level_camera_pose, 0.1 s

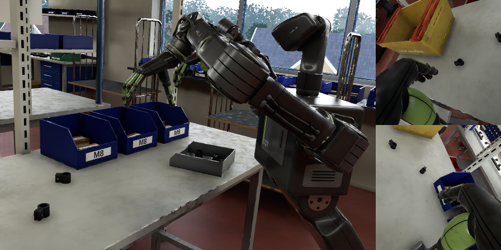R 34 174 1256, 0 100 0, -99 0 -15, 96, tips 15 -12 123, 24 105 124, 6 106 125, -10 39 70, -22 38 64. L -86 183 930, 0 100 0, 99 0 15, 96, tips 15 12 123, 21 -106 124, 4 -106 125, -13 -107 122, -28 -104 102. Camera 528, 2 25 97, 100 -8 0
R508544564500600500401500485096t500500500i500500500m500500500r500500500l500500500 L479546482500600500599500515096t500500500i500500500m500500500r500500500l500500500

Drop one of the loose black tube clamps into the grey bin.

R508544565500600500401500485095t500507501i500492500m500493500r500501495l500501496
